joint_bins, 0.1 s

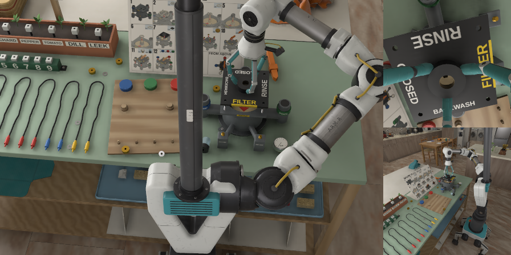R joints 132 48 -99 101 -66 98 100, 511 -159 176, -4 4 -100, -68 73 6, 45, tips 0 -29 198, 22 14 198, -27 16 199. Torso joints 183. Base. Camera -523 -53 1411, 57 4 -82, 4 -100 -2

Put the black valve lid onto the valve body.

127 128 128 128 127 127 128 44 128 128 128 128 128 128 128 128 128 128 128 128 128
